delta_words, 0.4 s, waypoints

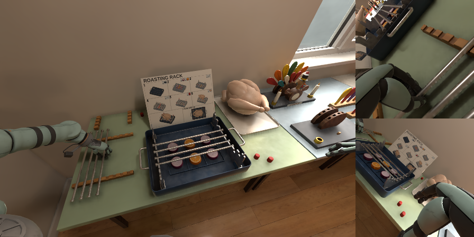R 459 375 189, -19 98 1, -41 -9 91, 80, tips 12 -7 104, 17 85 105, 3 85 106. L -391 608 385, -17 99 -4, -96 -17 -23, 5, tips 13 -30 105, 18 -47 103, 4 -47 102. Base. Head 16 37. Camera 627, -2 68 73, 100 3 0

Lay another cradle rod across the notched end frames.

R right 0 open 1t500500500m500500500 L right 1 up 19 away 1 tipaway 0 close 5t500489496i500506498m500506497 B500500500
